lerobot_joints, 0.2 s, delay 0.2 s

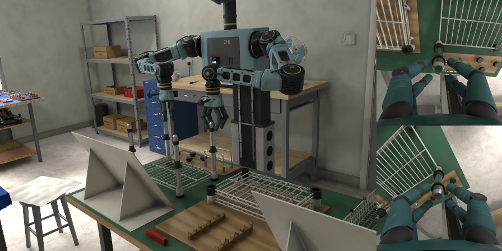R joints 69 51 -84 126 72 -89 -162, 363 -146 235, 0 0 -100, -55 -83 0, 27, tips 19 -22 131, 19 22 131, -19 21 131, -19 -22 131. L joints 52 48 -67 125 66 -99 163, 366 145 235, 0 0 -100, 4 -100 0, 28, tips 19 22 131, 19 -22 131, -19 -22 131, -19 22 131. Torso joints 831. Base. Camera 1423 1076 627, -67 -69 -26, -70 71 -7
{"right_j1.pos": 68.5, "right_j2.pos": 51.0, "right_j3.pos": -84.3, "right_j4.pos": 126.0, "right_j5.pos": 72.4, "right_j6.pos": -88.8, "right_j7.pos": -161.9, "right_grip.pos": 25, "right_thumb_x.pos": 18.9, "right_thumb_y.pos": -22.1, "right_thumb_z.pos": 131.0, "right_index_x.pos": 18.6, "right_index_y.pos": 21.6, "right_index_z.pos": 130.9, "right_middle_x.pos": -18.6, "right_middle_y.pos": 21.3, "right_middle_z.pos": 130.9, "right_ring_x.pos": -18.6, "right_ring_y.pos": -21.5, "right_ring_z.pos": 130.8, "left_j1.pos": 51.6, "left_j2.pos": 47.7, "left_j3.pos": -66.6, "left_j4.pos": 125.2, "left_j5.pos": 65.7, "left_j6.pos": -98.6, "left_j7.pos": 162.8, "left_grip.pos": 25, "left_thumb_x.pos": 18.6, "left_thumb_y.pos": 21.8, "left_thumb_z.pos": 131.4, "left_index_x.pos": 18.6, "left_index_y.pos": -22.0, "left_index_z.pos": 131.3, "left_middle_x.pos": -18.6, "left_middle_y.pos": -21.7, "left_middle_z.pos": 130.9, "left_ring_x.pos": -18.6, "left_ring_y.pos": 21.5, "left_ring_z.pos": 130.8, "t1.pos": 831.0, "forward.pos": 0.0, "left.pos": 0.0, "turn_left.pos": 0.0}

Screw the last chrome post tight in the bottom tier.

{"right_j1.pos": 68.5, "right_j2.pos": 50.9, "right_j3.pos": -84.2, "right_j4.pos": 126.0, "right_j5.pos": 72.5, "right_j6.pos": -88.9, "right_j7.pos": -161.4, "right_grip.pos": 22, "right_thumb_x.pos": 18.9, "right_thumb_y.pos": -19.1, "right_thumb_z.pos": 131.0, "right_index_x.pos": 18.6, "right_index_y.pos": 18.9, "right_index_z.pos": 130.9, "right_middle_x.pos": -18.6, "right_middle_y.pos": 18.3, "right_middle_z.pos": 130.9, "right_ring_x.pos": -18.6, "right_ring_y.pos": -19.4, "right_ring_z.pos": 130.8, "left_j1.pos": 51.7, "left_j2.pos": 47.7, "left_j3.pos": -66.7, "left_j4.pos": 125.2, "left_j5.pos": 65.7, "left_j6.pos": -98.5, "left_j7.pos": 162.6, "left_grip.pos": 21, "left_thumb_x.pos": 18.6, "left_thumb_y.pos": 17.8, "left_thumb_z.pos": 131.4, "left_index_x.pos": 18.6, "left_index_y.pos": -18.5, "left_index_z.pos": 131.3, "left_middle_x.pos": -18.6, "left_middle_y.pos": -18.7, "left_middle_z.pos": 130.9, "left_ring_x.pos": -18.6, "left_ring_y.pos": 19.6, "left_ring_z.pos": 130.7, "t1.pos": 831.0, "forward.pos": 0.0, "left.pos": -0.1, "turn_left.pos": 0.0}
